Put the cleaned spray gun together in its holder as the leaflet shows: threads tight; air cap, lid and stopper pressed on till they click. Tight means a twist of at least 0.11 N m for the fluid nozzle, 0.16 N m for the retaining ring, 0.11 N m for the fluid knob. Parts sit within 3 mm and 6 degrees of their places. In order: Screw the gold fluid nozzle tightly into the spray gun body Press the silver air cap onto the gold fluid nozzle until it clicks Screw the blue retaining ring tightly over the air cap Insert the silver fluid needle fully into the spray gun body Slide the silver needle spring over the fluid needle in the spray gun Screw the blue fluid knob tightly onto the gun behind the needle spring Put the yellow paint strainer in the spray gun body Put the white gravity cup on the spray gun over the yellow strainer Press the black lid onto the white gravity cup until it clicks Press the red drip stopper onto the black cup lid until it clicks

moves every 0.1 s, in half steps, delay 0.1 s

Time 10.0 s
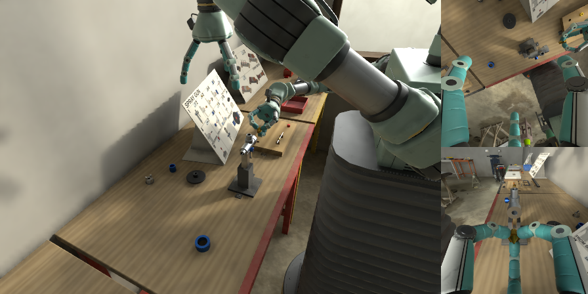C535 R533620447456524414429549550014t500484632i512506632m487508632e626605521 L499553407500600500539500592142t500582647i571459647m429459647e525513344

R497498489494500503500
R490500476483500509500
R481502460472500517500
R475504447463500521500
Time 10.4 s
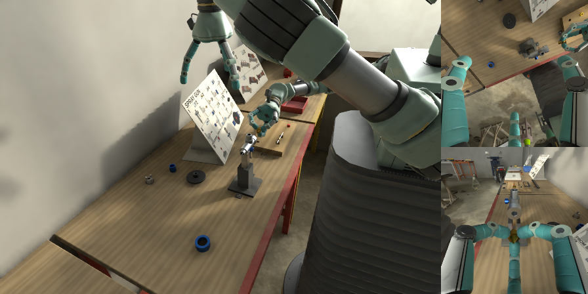C535 R533620446455521413428549549014t500484632i513506632m487508632e626606520 L499553407500600500539500592142t500582647i571459647m429459647e525513344

R474502449463502521500
R479502456468502516500
R483500465478502511500
R487498470e481528473
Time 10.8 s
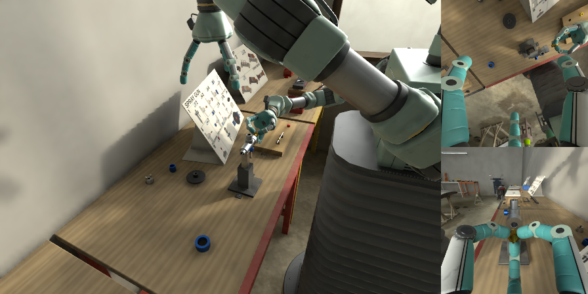C535 R529620439454501411423550540014t500484632i513506632m487508632e623619512 L499553407500600500539500592142t500582647i571459647m429459647e525513344

R490498474494500503500e479512484
R490498476e480504491
R491498479t500503498i496497497m504497498e482504492
R495498481e483504493
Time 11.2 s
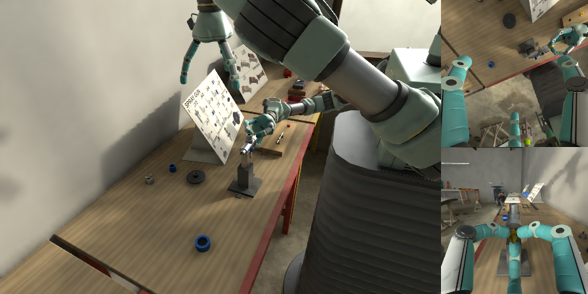C535 R527620435454495411422550538014t500484632i513506632m487508632e621623508 L499553407500600500539500592142t500582647i571459647m429459647e525513344

R496496486e488504493
hold
Rt500504498i495497497m505497497
Rt500505497i494497496m506496496
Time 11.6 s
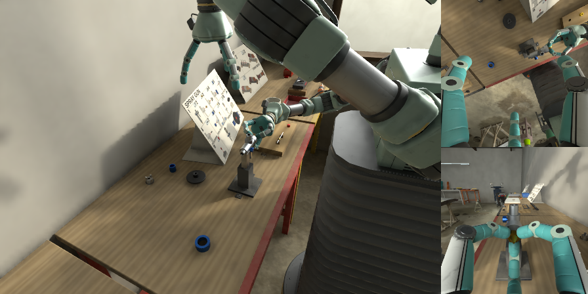C535 R526620434454495411422550537014t500484632i513505632m487507631e620623508 L499553407500600500539500592142t500582647i571459647m429459647e525513344

Ri493496495m507496496
hold
R501498494501500498500m506496496
R501498494485498469500
R501498494464496429500
